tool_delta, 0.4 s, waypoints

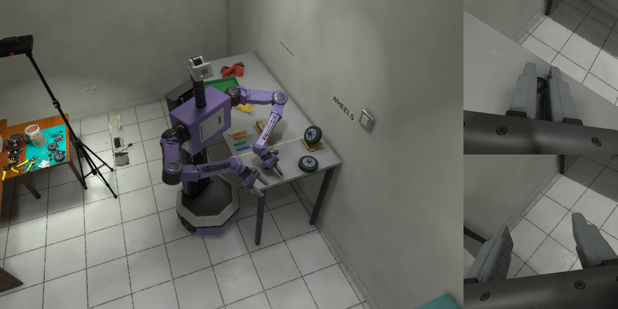R 146 1375 971, 73 60 -33, -41 -1 -91, 70. L 265 1502 1164, 59 57 -56, -69 0 -73, 15. Base. Camera 1523, -1 75 66, 100 2 0

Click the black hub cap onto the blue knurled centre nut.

L530490484501500499485 B500500500
